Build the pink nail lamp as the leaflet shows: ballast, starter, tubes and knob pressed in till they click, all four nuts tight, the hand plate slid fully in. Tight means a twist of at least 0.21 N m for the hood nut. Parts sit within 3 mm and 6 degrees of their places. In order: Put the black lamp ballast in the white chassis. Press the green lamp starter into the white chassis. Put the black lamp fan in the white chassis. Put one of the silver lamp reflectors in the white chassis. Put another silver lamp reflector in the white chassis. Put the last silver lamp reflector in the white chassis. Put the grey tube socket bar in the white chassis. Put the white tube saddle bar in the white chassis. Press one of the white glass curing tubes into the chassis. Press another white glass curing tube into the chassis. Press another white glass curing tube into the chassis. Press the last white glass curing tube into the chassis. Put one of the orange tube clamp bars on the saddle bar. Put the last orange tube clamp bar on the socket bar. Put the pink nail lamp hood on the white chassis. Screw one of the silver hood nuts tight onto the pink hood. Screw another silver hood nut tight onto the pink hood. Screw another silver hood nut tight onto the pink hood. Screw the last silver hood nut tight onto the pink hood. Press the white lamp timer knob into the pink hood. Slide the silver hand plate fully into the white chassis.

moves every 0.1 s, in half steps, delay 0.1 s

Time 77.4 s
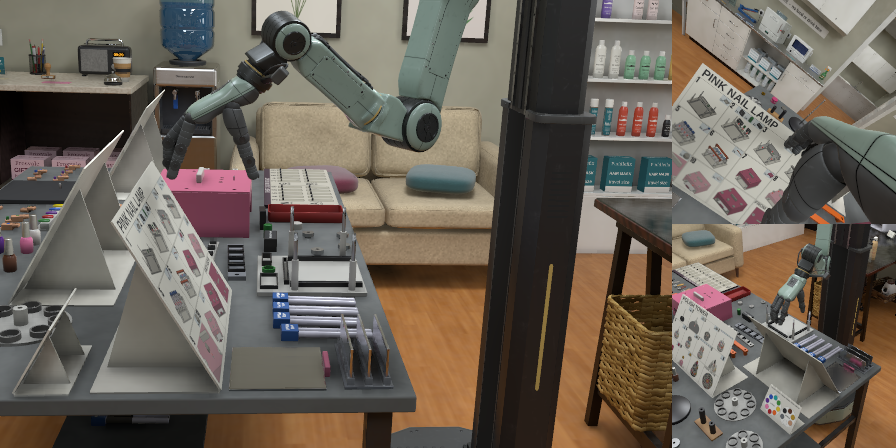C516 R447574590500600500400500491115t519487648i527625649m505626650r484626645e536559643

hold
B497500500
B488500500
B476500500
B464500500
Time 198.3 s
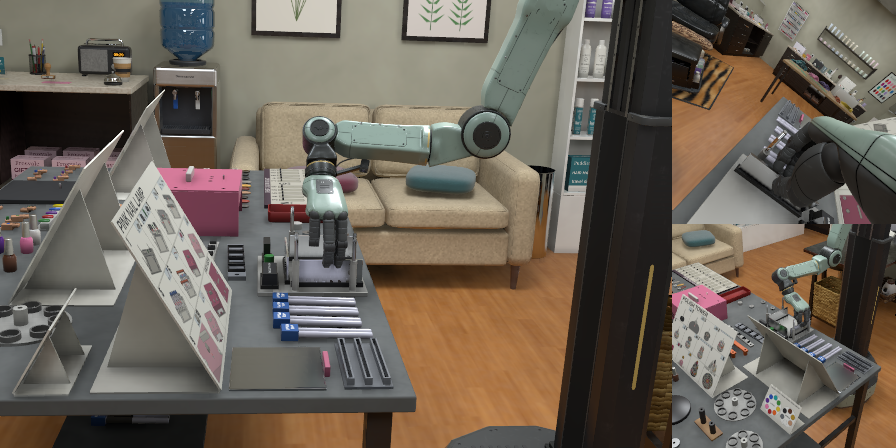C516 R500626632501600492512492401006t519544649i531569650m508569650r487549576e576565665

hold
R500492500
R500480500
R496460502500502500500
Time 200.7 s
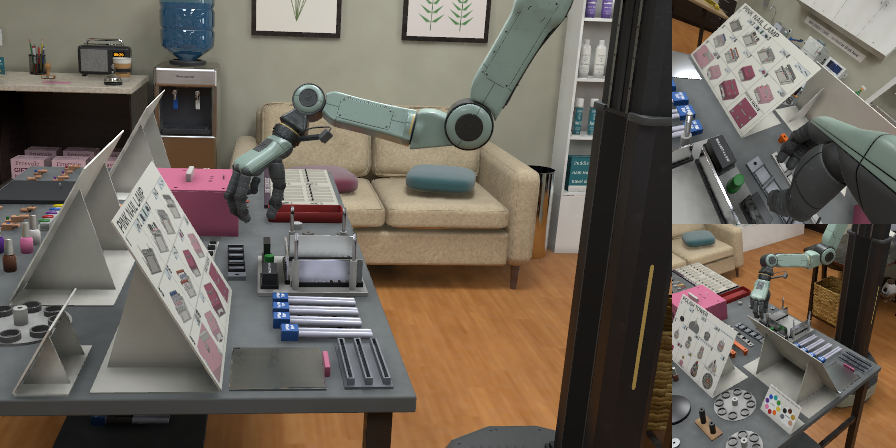C516 R459613662498600497412497452042t519526649i531587650m508587650r487549580e569562671

R459524528504536500500
R463536527504532500500
R468552523502528502500
R476560516502522502500
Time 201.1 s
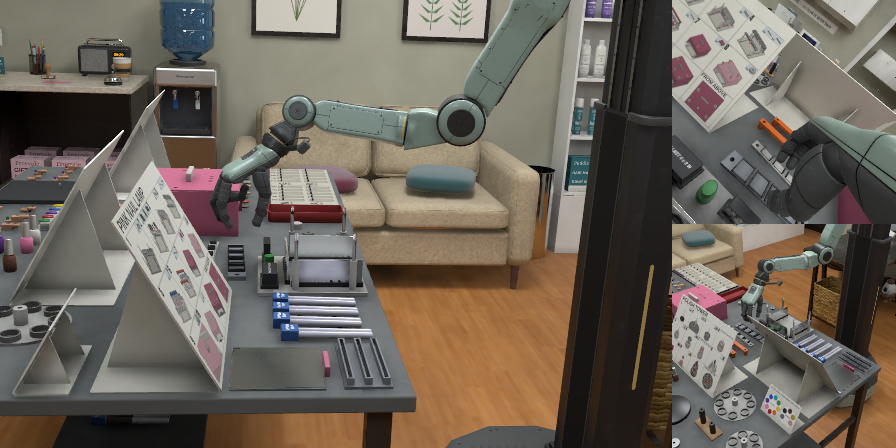C516 R450619669498600498403498477042t519526649i531587650m508587650r487549580e565560671

R487560509502512500500
R496548504
R500532500502502502500
R500518498
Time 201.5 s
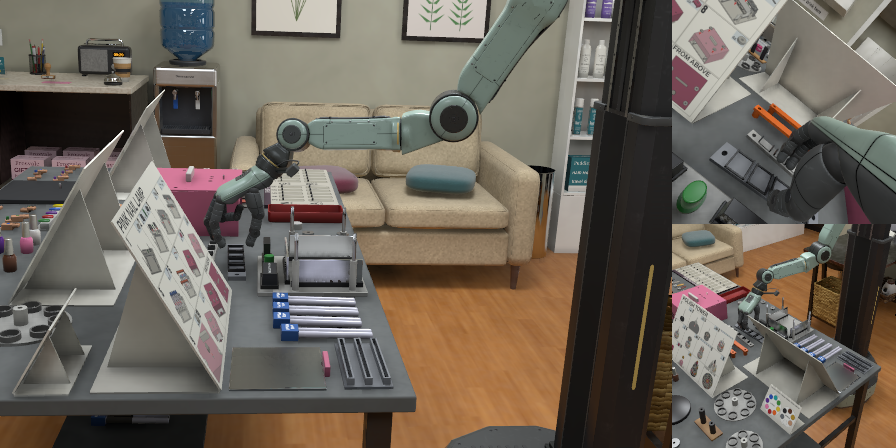C516 R447631671498600499401498485042t519526649i531587650m508587650r487549580e561558671

hold
hold
R502500500
hold
hold
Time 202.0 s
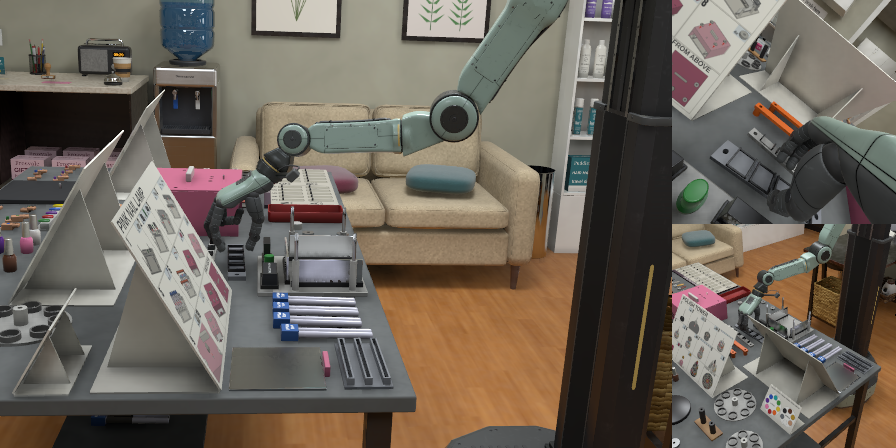C516 R447632670498600500401498485042t519526649i531587650m508587650r487549580e561558670

hold
hold
R500508496
R503518490
R503526490
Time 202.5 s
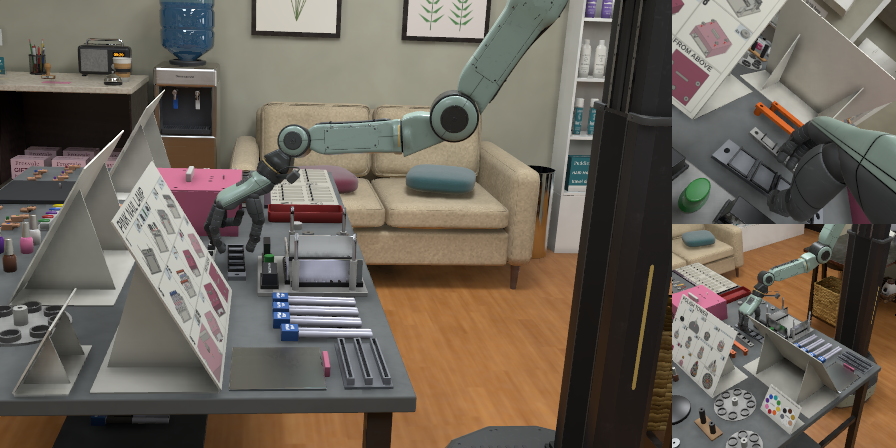C516 R447634670498600500401498485042t519526649i531587650m508587650r487549580e561558670

R503530492
R500524496
R500516498
hold
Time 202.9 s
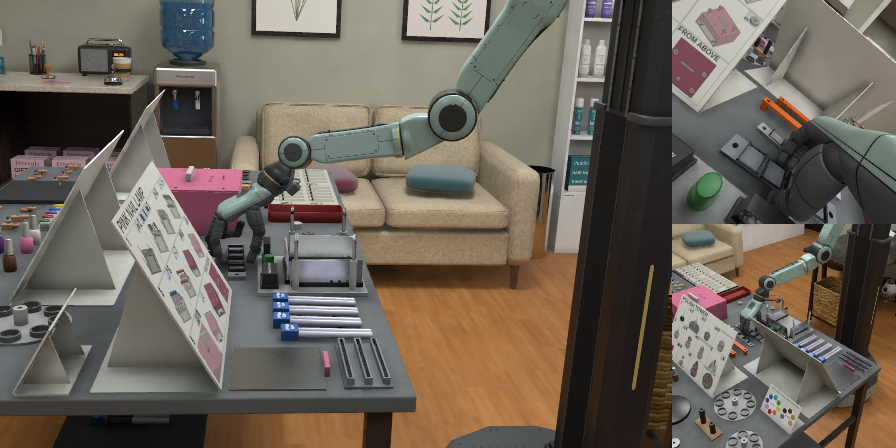C516 R447639669498600500401498485042t519526649i531587650m508587650r487549580e560557670

hold
R500502500t501503500i500499500m500498500
Rt501506500i500496500m500495500
hold
Rt500506500i500496500m500495500
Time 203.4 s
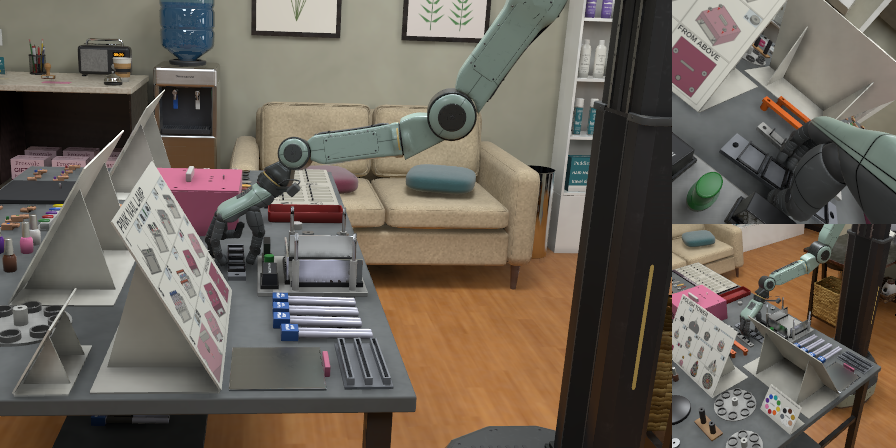C516 R448640669498600500401498485039t519527649i531586650m508585650r487549580e560557670

Rt500500499i500496500m501500500
Rt500503499i500499500m500499499
Rt501508498i500498499m500496498r500500498
Rt501514497i499496499m500494498r500500496
Rt501515497i499495499m500493498
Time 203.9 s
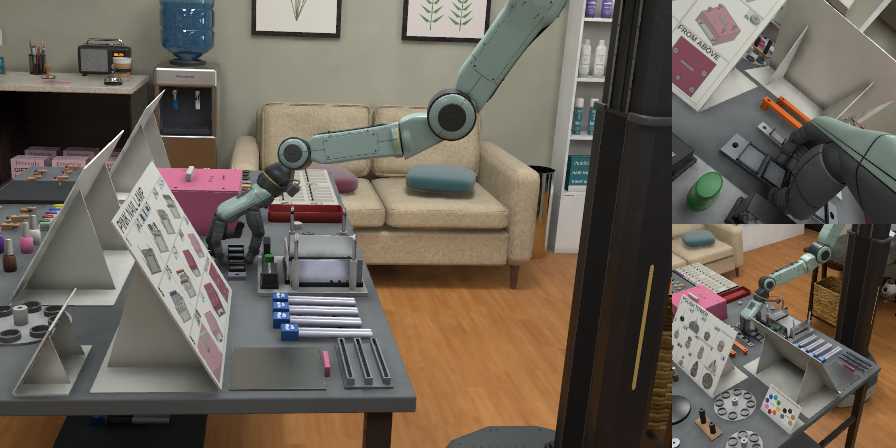C516 R448640669498600500401498485034t519529648i531583650m508583649r487549578e560557670

Rr500500496
Rr500500497
Ri500494499r500500497
Rr500501497
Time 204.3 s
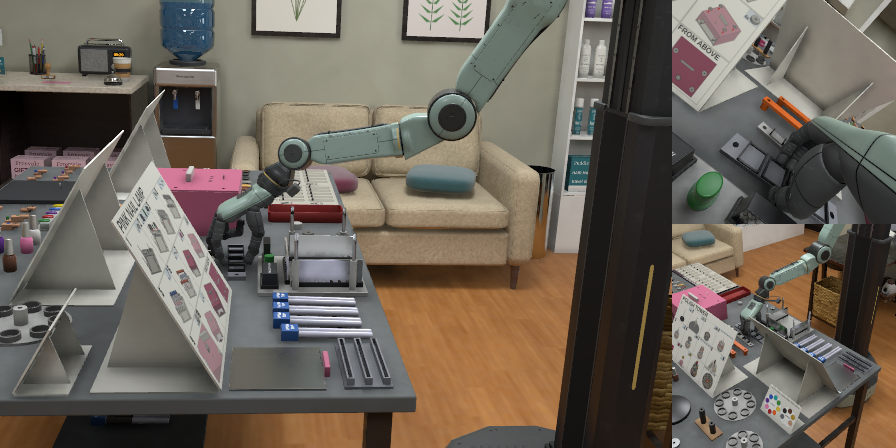C516 R448640668498600500401498485033t519531648i530583650m508582649r487549574e560557670

R500500500
R500494500r500501497
R500486500
R500476500r500501497
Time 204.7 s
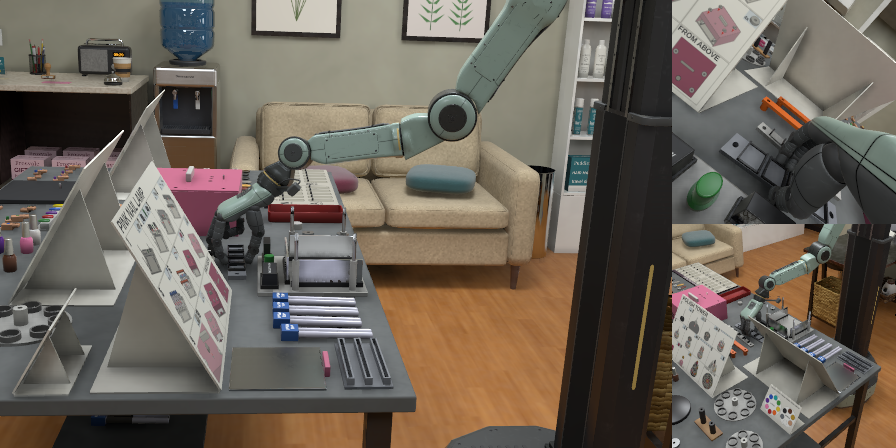C516 R448639669498600500401498485032t519531648i531583650m508582650r487550570e560558670

R500472500
R500478500
R500488500
hold
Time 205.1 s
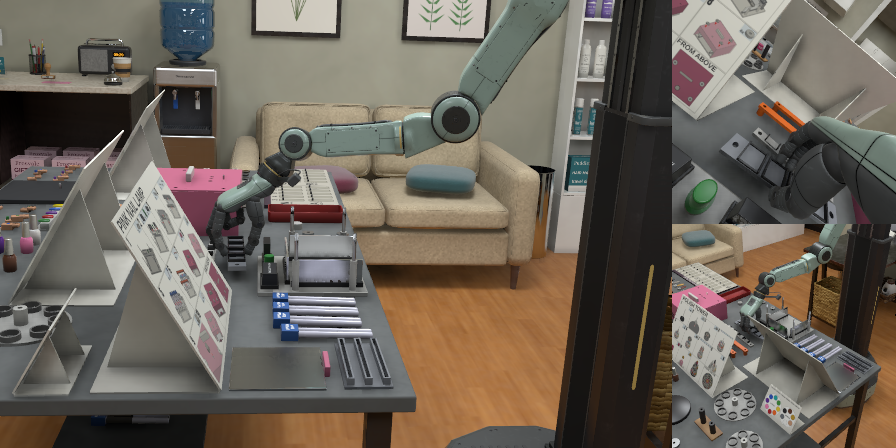C516 R448634669497600500401497485032t519531648i531583650m508582650r487551568e562558670

R500498500
hold
hold
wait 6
R500484500
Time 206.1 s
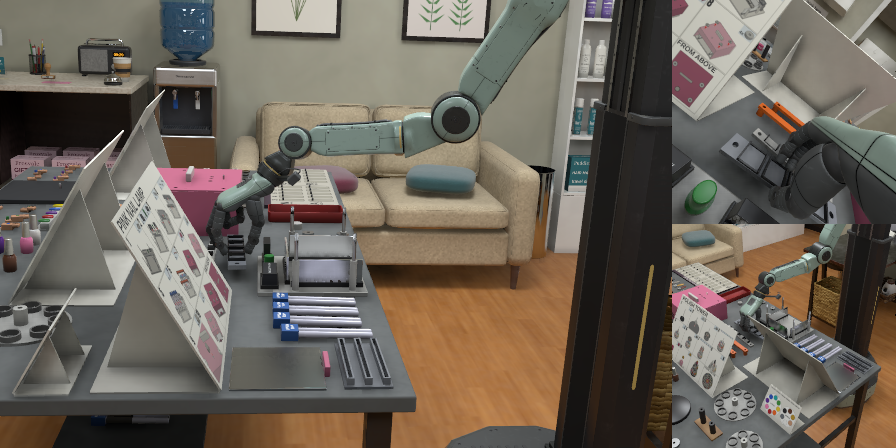C516 R448634669498600500401498485032t519531648i531583650m508582650r487551568e562558670

R502466498
R511440493
R521420486500502500500
R541420476
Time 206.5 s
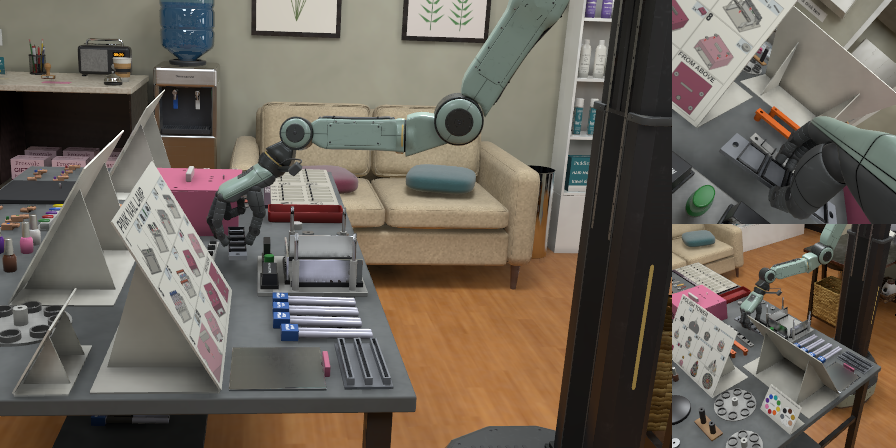C516 R448626668497600500401497485032t519531648i531583650m508582650r487551568e564560669

R556430465500502498500t502513497r499501500
R568440456500502498500
R577448451500502500500
R579458451500502500500
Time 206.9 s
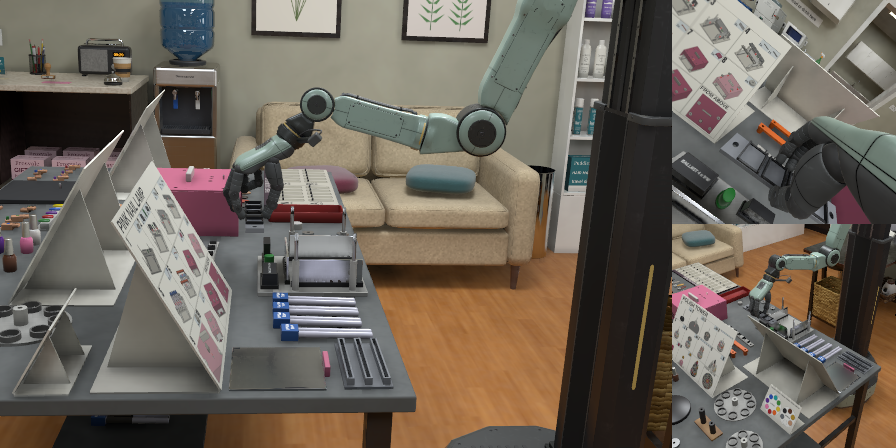C516 R460610661497600500401497487032t520531648i531583650m508582650r486552568e576565666

R575464453500502498500
R562480460500502498500
R549500469
R530512481498502498500
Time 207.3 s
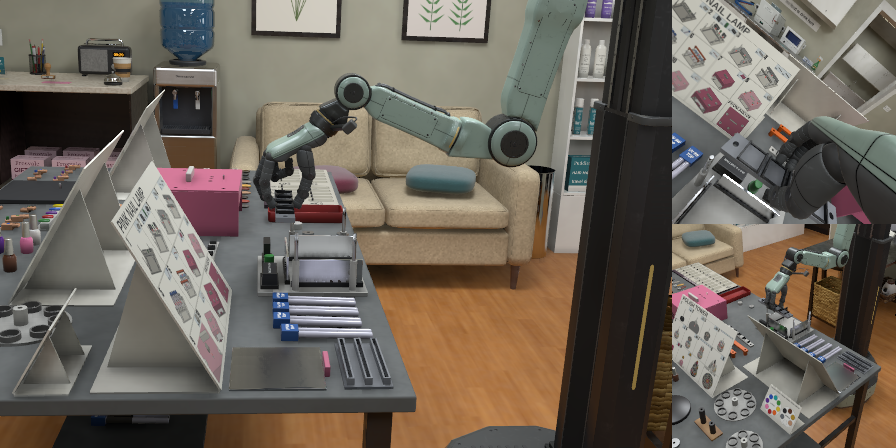C516 R476602651496600501401496489032t520531648i531583650m508582650r486552568e591569664

R513516491
R504512496
hold
hold
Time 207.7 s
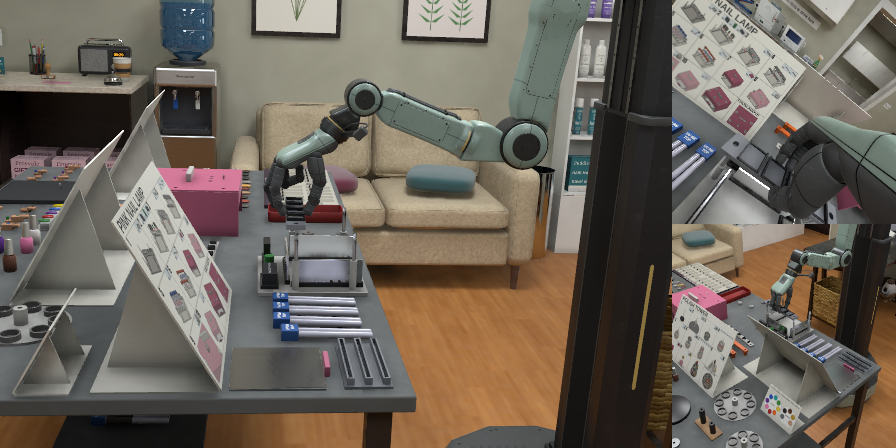C516 R480605648496600500401496490032t520531648i531583650m508582650r486552568e595570663

hold
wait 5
R500502500500498500500
R500504500
R500504502500498500500
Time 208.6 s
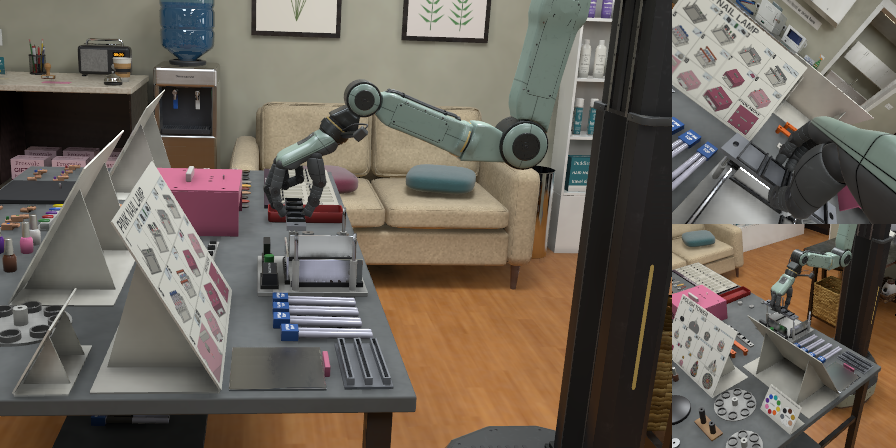C516 R480605648497600500401497489032t520531648i531583650m508582650r486552568e595570664

R500504502
R500504500500498500500
R500504500
R500504500
